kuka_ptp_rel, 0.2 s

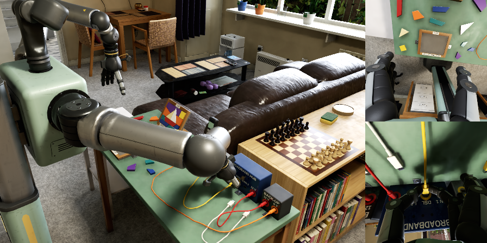R joints 94 68 -117 110 -43 -22 35, 567 -353 52, 47 5 -88, 0 100 5, 10, tips 0 -16 144, 23 77 145, 0 12 146, -23 77 145. L joints 148 47 -130 128 -74 33 -108, 414 254 300, 0 0 -100, 0 -100 0, 126, tips 0 76 145, 23 -74 147, 0 -74 147, -23 -74 147. Torso joints 690. Base. Camera -177 -974 857, 55 68 -49, 78 -63 0

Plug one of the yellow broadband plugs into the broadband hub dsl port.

R: PTP_REL {A1 -0.07, A2 -0.34, A3 0.14, A4 -0.55, A5 -0.01, A6 0.27, A7 -0.05}
R: GRIP(0.0)
